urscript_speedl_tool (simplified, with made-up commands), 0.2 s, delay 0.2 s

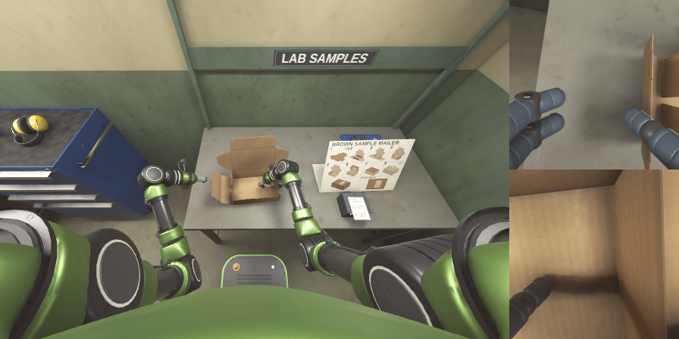R 93 864 431, 7 99 14, 99 -8 7, 70, tips 0 -44 145, 12 43 146, -12 43 147. L -277 721 382, 8 92 38, 99 -10 5, 48, tips 0 33 145, 12 -32 147, -12 -32 147. Base. Head 0 58. Camera 887, 0 85 53, 100 0 0

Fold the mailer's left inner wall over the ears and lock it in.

right: speedl(in_tool([0.000, 0.000, 0.000, 0.00, 0.00, 0.00]), a=5)
right: rq_move(106)
right: set_thumb([0.000, 0.000, 0.000])
right: set_index([0.000, 0.000, 0.000])
right: set_middle([0.000, 0.000, 0.000])
left: speedl(in_tool([-0.013, 0.115, 0.076, -0.09, -0.38, -0.06]), a=5)
left: rq_move(158)
left: set_thumb([0.000, 0.000, 0.000])
left: set_index([0.000, 0.000, 0.000])
left: set_middle([0.000, 0.000, 0.000])
set_base([0.000, 0.000, 0.00])
set_head([0.00, 0.00])
